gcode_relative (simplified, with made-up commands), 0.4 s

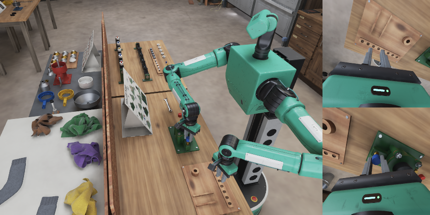R 450 108 94, 0 0 -100, 56 -83 0, 24. L 402 432 156, 0 0 -100, 27 -96 0, 24. Base. Camera 818 1016 1083, -17 -76 -62, -98 22 1

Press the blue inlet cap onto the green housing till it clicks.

T1 G91 G1 X0.1 Y0.5 Z-5.4 A0.0 B0.0 C0.0 S0.2
